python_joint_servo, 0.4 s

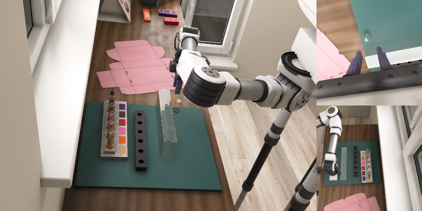R joints -28 104 90 127 80 82 81, 552 -226 933, 2 1 -100, -1 100 1, 36. Torso joints 636. Base. Camera 803 848 1723, -14 -76 -63, -99 7 13
arm.servo_j([-0.481, 1.818, 1.577, 2.215, 1.398, 1.429, 1.405])
arm.gripper.move(0.036)
torso.move(0.636)
base.move(0.000, 0.000, 0.000)

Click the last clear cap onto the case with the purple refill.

arm.servo_j([-0.447, 1.781, 1.659, 2.261, 1.479, 1.379, 1.330])
